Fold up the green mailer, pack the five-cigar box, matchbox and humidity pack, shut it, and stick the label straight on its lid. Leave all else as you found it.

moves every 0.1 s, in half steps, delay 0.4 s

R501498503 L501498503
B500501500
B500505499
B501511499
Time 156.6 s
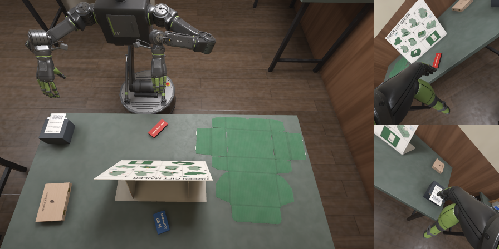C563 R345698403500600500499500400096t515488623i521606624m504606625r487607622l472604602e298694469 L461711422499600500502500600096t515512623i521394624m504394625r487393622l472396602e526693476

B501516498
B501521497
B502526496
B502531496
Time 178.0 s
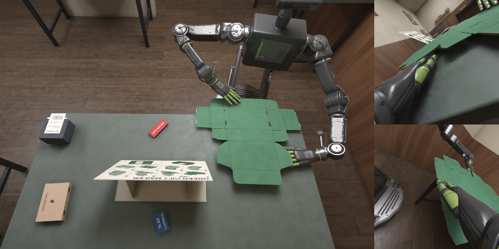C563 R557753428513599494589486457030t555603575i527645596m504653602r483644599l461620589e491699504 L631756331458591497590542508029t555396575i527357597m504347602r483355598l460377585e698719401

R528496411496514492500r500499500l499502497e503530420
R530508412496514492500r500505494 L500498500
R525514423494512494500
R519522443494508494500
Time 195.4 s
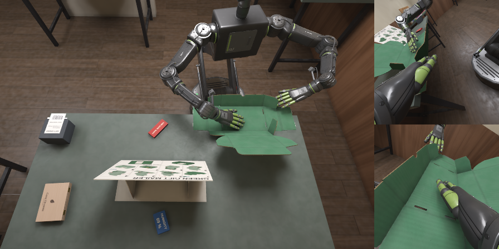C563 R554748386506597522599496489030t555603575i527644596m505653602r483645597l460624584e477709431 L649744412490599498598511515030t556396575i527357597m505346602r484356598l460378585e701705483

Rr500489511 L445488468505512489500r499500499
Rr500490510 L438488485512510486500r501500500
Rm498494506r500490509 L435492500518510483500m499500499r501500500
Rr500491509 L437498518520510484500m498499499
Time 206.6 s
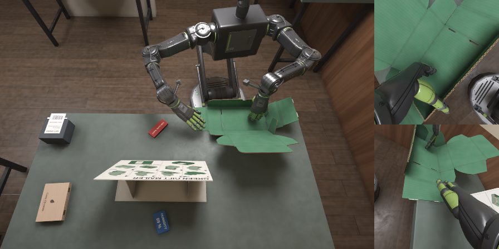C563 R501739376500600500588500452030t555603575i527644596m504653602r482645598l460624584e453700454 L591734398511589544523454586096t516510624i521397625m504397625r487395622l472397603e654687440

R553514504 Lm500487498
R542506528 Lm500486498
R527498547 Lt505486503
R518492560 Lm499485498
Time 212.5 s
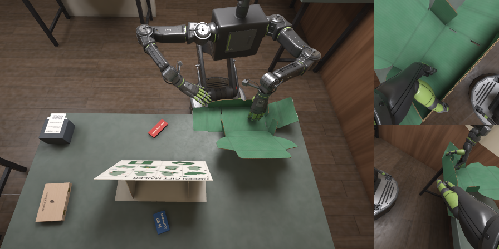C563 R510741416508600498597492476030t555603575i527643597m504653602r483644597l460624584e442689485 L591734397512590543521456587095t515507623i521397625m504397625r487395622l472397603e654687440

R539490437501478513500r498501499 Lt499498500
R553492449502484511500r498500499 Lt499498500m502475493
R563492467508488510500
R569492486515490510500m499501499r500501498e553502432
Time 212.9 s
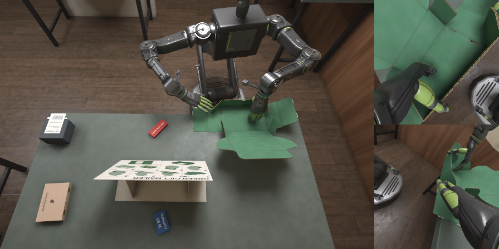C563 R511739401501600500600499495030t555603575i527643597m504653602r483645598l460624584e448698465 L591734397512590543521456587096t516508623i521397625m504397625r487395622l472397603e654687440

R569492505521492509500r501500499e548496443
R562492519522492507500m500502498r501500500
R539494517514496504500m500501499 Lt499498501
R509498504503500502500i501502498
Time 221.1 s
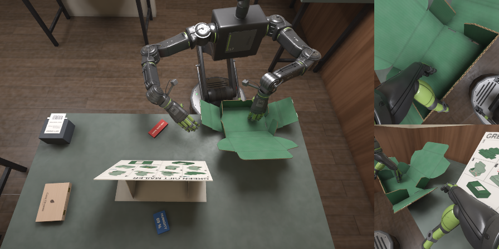C563 R507725375554580527551494414096t515470611i521625610m504627611r488627608l470622587e452699455 L591734397512590543521456587096t515508623i521397625m504396625r487395622l472397603e654687440

R562544479497504491500t500496497i500502499r500501499l500501499
R569532498505500489500 Lm500482497
R570508503520498484500m500500499l500501499 Lt500498500
R567494508533496479500e532500473 Lt500498500
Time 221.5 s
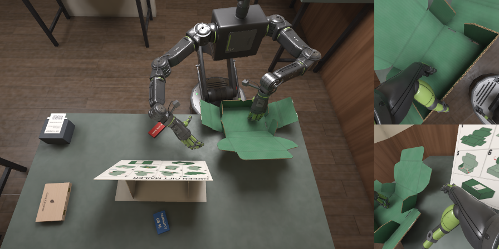C563 R515724354571562533535510407096t515471612i521624611m504626612r488626609l470621588e469701435 L591734397512590543521456587096t515508623i521397625m504396625r487395622l472397603e654687440

R560488511540498476500e529500478
R557484512543504476500
R556484513543510478500t500501501i500499501m500501500r500499501l500499501 Lm500481497
R550484514538510482500t500504502i500497501m500500501
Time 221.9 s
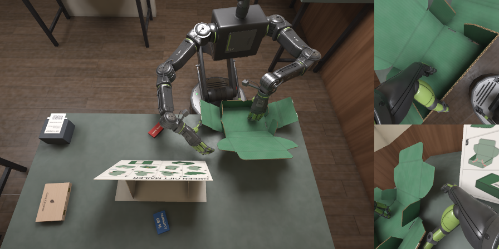C563 R530730353577553536535513407096t515467610i521626610m504627612r488627608l470622587e474706432 L591734397512590543521456587096t515508623i521397625m504396625r487395622l472397603e654687440

R540486515532510485500t500508505i500495503m500498501r500497503l501498503
R526490515524508489500t501519510i500490505m500494502 Lt499498501
R515492517516506494500t502531513i500484507m500490503r500495504l501496504
R507496519511506498500t502535511i500482506m500490503
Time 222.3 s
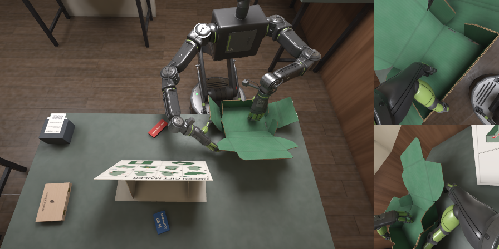C563 R543726356585525547537535414096t515467610i521626610m504627611r488627608l470622587e478707429 L591734397511590543521456587095t516507623i521397625m504397625r487395622l472397603e654687440

R504498519510504499500t502528507i500487504r500497502l500498501 Lm501480496
R502498518510504499500t501519503i500492503m500496502r500497502l500499500
R505498518508504498500t501514501i500494503m500496503r500496502l500499501
R505498518507504500500t501514499i499492503m500494504r500495503l500499501
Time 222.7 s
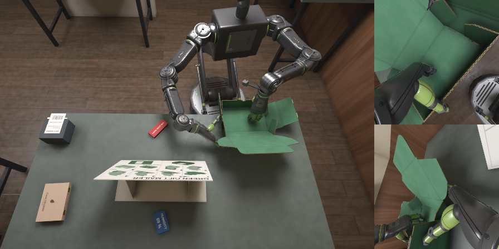C563 R549723360589509545536548420096t515484619i521615616m504621613r488624611l471618591e475708431 L591734397511590542521456587096t515509623i521397625m504397625r487395622l472397603e654687440

R504498519507502500500t500515498i499485505m500486507r500492505l500495504
R504498519508502498500t499513499i500485507m500486508r500486507l500488508
R505498518510504499500t498504501i500489505r500487505l499492506 Lm500480496
R508498517507508504500t498490501i500501501m500499502r500494502l500495503
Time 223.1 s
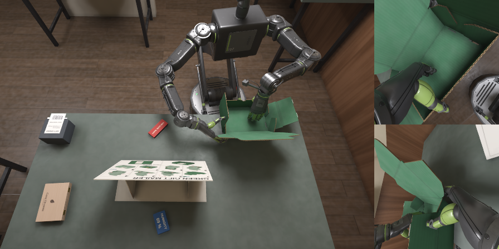C563 R550722364591505542533554422076t517515626i521601621m504613617r488618614l472613596e470708436 L591734397511590542521456587096t515509623i521397625m504396625r487395622l472397603e654687440

R512498518502512508500t498476501i500508499m500501501r500497501l500497502
R519500518497518515500t499463496i500518496m500509499r500504500l500502499 Lm501479496
R523502516493526524500t499471496i500511498m500504500r499498501l501500500
R526504515489532531500t499477494i500507498m500504500r498499501l500501499e476450522
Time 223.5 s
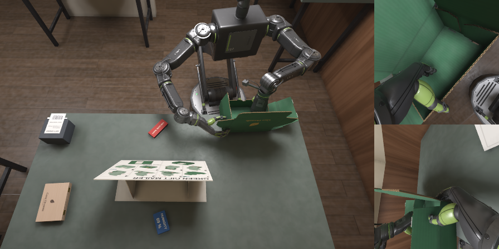C563 R549721368592502540531558425051t517528626i521589628m504599625r488605621l472604602e467708438 L591734397511590542521456587096t515509623i521397625m504396625r487395622l472397603e654687440

R526504515484536530500t500486495r498497501e479438517
R523508513481530528500 Lm501479495
R518512512479522524500t499499500m500499500r498499501
R517512511477518520500t498518505i500493502m500495500r498498501l500497502
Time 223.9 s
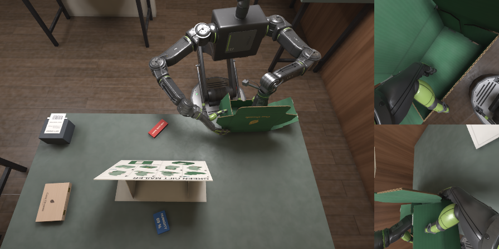C563 R552722370596513526514558420095t515494624i521603625m504605625r489608621l472604603e461703443 L591734397511590542521456587096t515509623i521397625m504396625r487395622l472397603e655687440

R516516513472514520500t498535506i500484504m500491501r499495501
R517520514467512521500t499541504i500481504m500490501r500494502e500524500 Le497508498
R513520506466502525500t499524502i500489503m500495501r500496501e501532498 Le498508499
R504518501472490532500i500488500m500493499l501493503
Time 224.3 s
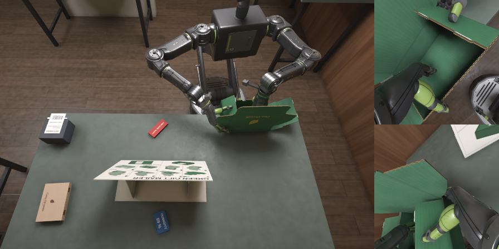C563 R556724372594534502485546412096t517481620i521606624m504606625r489608621l472604602e458693446 L591734397511590542521456587096t515509623i521397625m504396626r487395622l472397603e655687440

R499520497487488542500t497497500i500491500r499501499l501492504
R497522498505496547500t496507497i500481498m500483498l500487504
R498518499512500537500t495504497i500487498m500487499l500484502 Lm500478494
Rt495502498i500492499l500487501 Lt501497500
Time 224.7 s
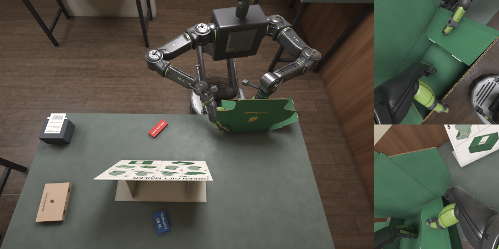C563 R557728374588545486473522406066t519515627i521597627m504596626r488603623l472600604e458696447 L591734397512590543521456587096t515509623i521397625m504396626r487395622l472397603e655687440

R502510501503498509500t495500499i500496500m498492500
R502510504t495500500i500497500
Rt495499500i500498500
Rt494499500 Lt500498501
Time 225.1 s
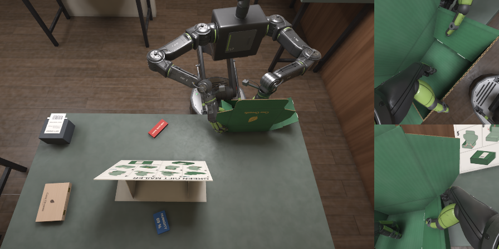C563 R555732373573567488472513405056t520514625i521583625m506588625r487604622l472582609e461693443 L591734397511590543521456587096t515509623i521397625m505396625r487395622l472397603e655687440

Rt494499500
Rt494498500i500498500m498493499 Lm500477495
hold
Lt500498501m499477495
Lt499498500
hold
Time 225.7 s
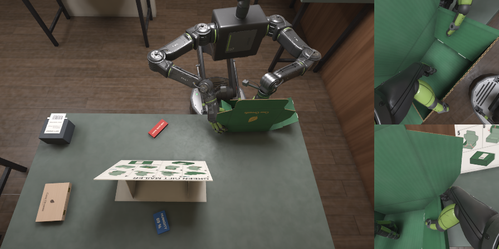C563 R554732373572568488472513405059t521512625i521584625m506588626r487604622l472579609e461693443 L591734397511590543522456587096t515508623i521397625m504396625r487395622l472397603e654687440

hold
Ri500499500
hold
Lt500498501m500477495
hold
hold
Lt500498500
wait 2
Lt501498501
hold
L503514502504500501500
L507490507488500504500t500498500
L511458512469500511500m500478495
L517422518462502513500t500501500m500496498e563460532
L525400524466506511500t499503500i501500500m500516504r500501500l500501501
L537408520470516509500m500520505
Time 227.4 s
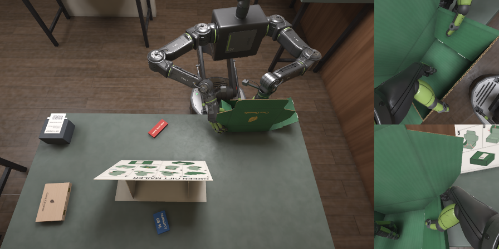C563 R555732373572568488472514405059t521511625i520584625m506587626r487604622l472579609e461693443 L591734397511592538522460589096t516507624i521397625m504383623r487395622l472397603e657686441

L554426509473528511500t500499501i500502500m500517503r500503500l500503501
L574454497476542511500m500509501
L593478487477552509500t500496500i500501499m500505500r500504500l500502501
L602492484477560509500t500497500i500498499m500504500
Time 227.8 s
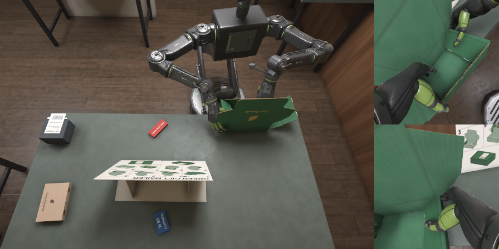C563 R555732373572569489472514405060t520509625i520583625m505586625r487604622l472579609e461693443 L595718400504599515527484595096t515508624i521398625m504386623r487396622l472397603e667680447

L604496481477564509500t500496500m500505500r500504500l500501500
L605498479477564509500i500496498m500505500r500504500
L607498477476564508500t500495501i500494498m500501500
L607498477476564508500t500480501i500502500m500504500r500502500l499498499
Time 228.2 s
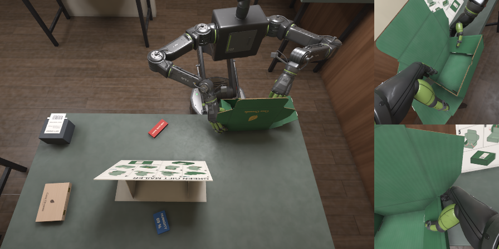C563 R555732373572569489472514405061t520508625i520583625m505585625r487604622l472579609e461693443 L612709398499600495557504582089t515505624i521404627m504399625r487400622l473403606e684683459

L607498477476564508500t500496500i500501498m500505500r500504500l499500500e498522499
L599496477476562508500t500500499i500502498m500505500r500504500l499500500e484508480
L591496479477558506500i501502498m500503500r500504500
L567498487483542503500t500492500i500497500m500503500
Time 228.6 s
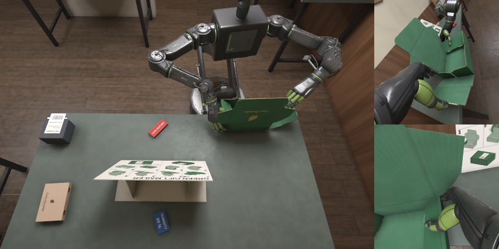C563 R555732373572569489472514405061t520508625i520583625m505585625r487604622l472579609e461693443 L635709393487597481587520544082t515501625i521404627m504403625r487404622l473407608e695694471

L529498496492520502500t500501500i500501500m500501500
hold
hold
hold
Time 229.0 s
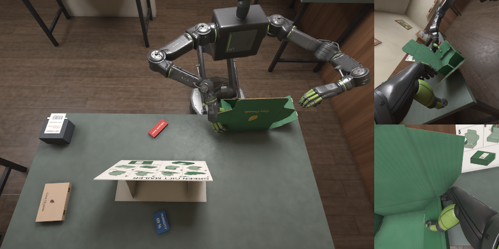C563 R555732373572569489472514405061t520508625i520583625m505585625r487604622l472579609e461693443 L656709388470592473595530497071t515495625i521407626m504409625r488409622l473409609e691697465

hold
hold
L501498503
hold
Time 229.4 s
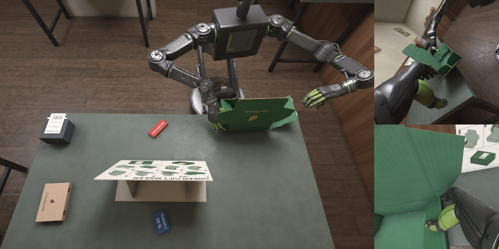C563 R555732373572569489472514405061t520508625i520583625m505585625r487604622l472579609e461693443 L657708388470591473595530494072t515497625i521409626m504410625r488409622l473409609e690697465

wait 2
L506546506499502509500
L508590510498502518500
L499596509498502518500
L479568506498502513500e503544514
L457534503502502508500e498524503
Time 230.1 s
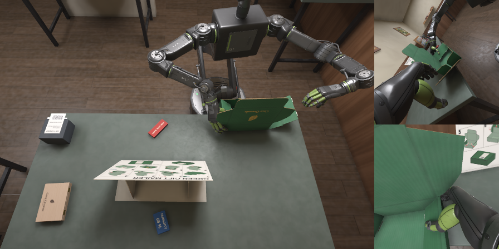C563 R555732373572569489472514405061t520508625i520583625m505585625r487604622l472579609e461693443 L657709388469591472595530494072t515497625i521409626m504410625r488409622l473409609e690697465

L442502500505502503500e493506493
L438472499505500496500
L442454500505498489500
L441448502504496483500
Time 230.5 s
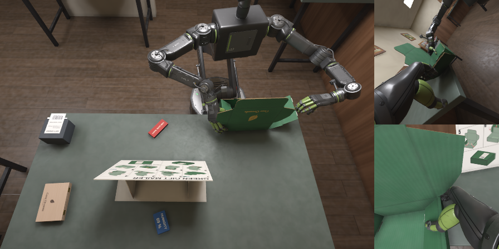C563 R555732373572569489472514405061t520508625i520583625m505585625r487604622l472579609e461693443 L655727389458587472591541492072t515497625i521409626m504410625r488409622l473409609e692709469

L438450502502494479500
L433458503499494480500
L430468501496496488500e488474482
L431484499493500503500m500499500
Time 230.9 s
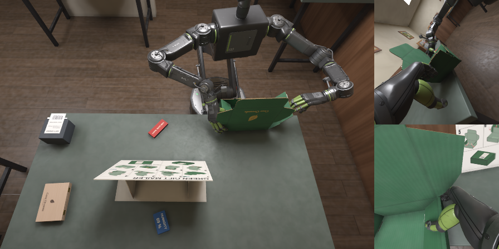C563 R555732373572569489472514405061t520508625i520583625m505585625r487604622l472579609e461693443 L642721389463590476593537494072t515497625i521409626m504410625r488409622l473409609e691707467

L432498498489506519500
L438514495489510534500
L447526493491512539500i500499500m500499500l500498499
L455532492493512536500i500498499
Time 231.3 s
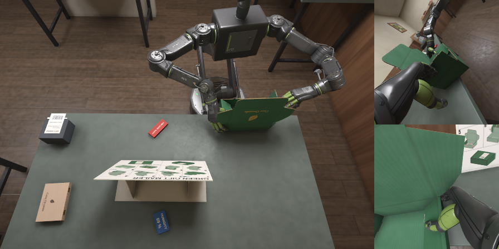C563 R555732373572569489472514405061t520508625i520583625m505585625r487604622l472579609e461693443 L627713388474593473596526497072t515497625i521409626m504410625r488409622l473409609e688701462

L459532489494510527500r500502500l500499500
L467532492496504514500t500492500i500502500m500503500
L473530497499500502500t501481500i500508501m500506500r500504500l499501500
L482526502499496487500t502467496i500517500m500510499e501494498
